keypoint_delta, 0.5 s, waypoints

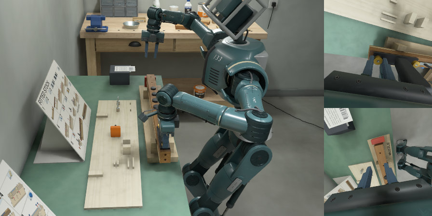R -36 651 1807, -8 99 -10, 99 8 8, 35. L 34 745 1151, -1 99 16, -9 -16 98, 23. Base. Camera 1733, 1 47 88, 100 -3 0

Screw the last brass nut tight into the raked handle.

R500500500 L500500499519498513479502488 B500500500
